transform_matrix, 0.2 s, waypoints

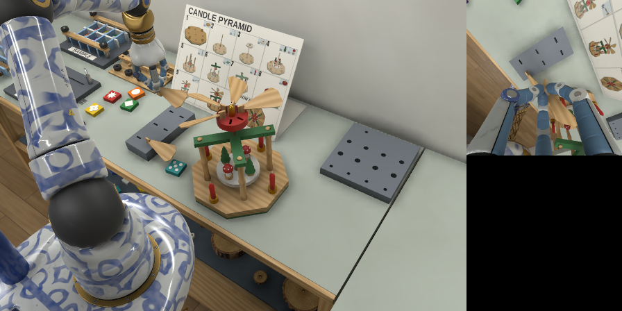R 487 316 204, 1 3 -100, 47 -88 -2, 2, tips 0 -8 145, 10 6 146, -7 1 146. Base. Camera -89 -444 879, 52 46 -72, 60 -80 -8
matrix: 0.881 0.473 0.013 0.487 0.472 -0.881 0.033 0.316 0.027 -0.023 -0.999 0.204; gripper: 0.002; thumb: 0.000 -0.008 0.145; index: 0.010 0.006 0.146; middle: -0.007 0.001 0.146
base: 0.000 0.000 0.000

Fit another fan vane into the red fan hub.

matrix: 0.886 0.464 0.007 0.487 0.464 -0.885 0.038 0.302 0.024 -0.031 -0.999 0.255; gripper: 0.000; thumb: 0.000 0.003 0.139; index: -0.006 -0.004 0.136; middle: 0.008 -0.005 0.136
